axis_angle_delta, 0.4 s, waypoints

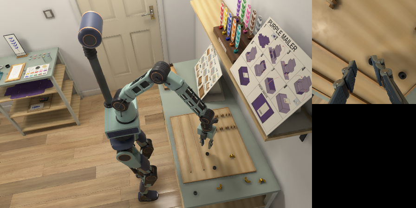R 491 -242 80, 2 1 -100, 77 -64 1, 36. Base. Camera 222 -1045 1399, 0 68 -73, 98 -14 -12

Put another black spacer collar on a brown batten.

position: 0.2 -2.7 -0.8; rotation: -0.02 0.08 -1.00 10.9
